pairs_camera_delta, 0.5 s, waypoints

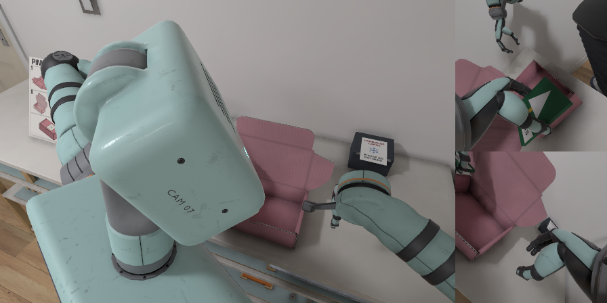R 238 141 641, 3 75 67, 34 -63 70, 34, tips 13 16 105, 17 63 106, 3 63 105. L -15 65 783, 2 75 66, -93 -22 29, 70, tips 13 0 106, 17 -83 106, 3 -83 105. Base. Camera 691, -3 -75 -67

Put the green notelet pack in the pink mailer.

R: position x=+0 y=+0 z=-1 thumb thumb_x=+0 thumb_y=+0 thumb_z=+0 index index_x=+0 index_y=+0 index_z=+0 middle middle_x=+0 middle_y=+0 middle_z=+0 | L: position x=+100 y=+23 z=-32 rotation rx=+0.3 ry=+0.9 rz=-0.3 grip=-15 thumb thumb_x=+1 thumb_y=-24 thumb_z=+0 index index_x=+0 index_y=+14 index_z=+2 middle middle_x=+0 middle_y=+7 middle_z=+0 | base forward=+0 left=+0 turn_left=+0.0
